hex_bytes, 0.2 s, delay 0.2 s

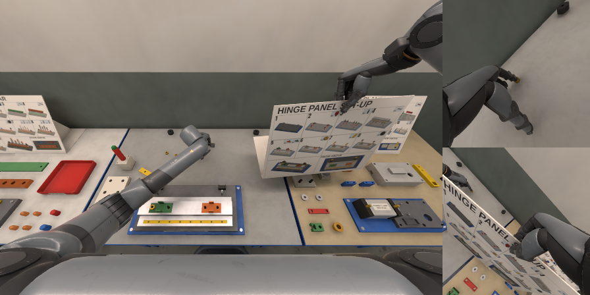R 361 273 366, 2 96 -28, -22 28 94, 0, tips 17 38 123, 24 52 125, 6 50 122, -13 47 121. L -89 642 493, -1 100 -6, -18 -6 -98, 71, tips 17 13 122, 29 -105 124, 6 -43 74, -13 -40 67. Base. Head 0 52. Camera 665, 0 79 61, 100 0 0

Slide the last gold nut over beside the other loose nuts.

800800800800800800FFF80080080080080080080080080080080080075F8D280A80080080047C800800800800800800800800800800800800800800800800800
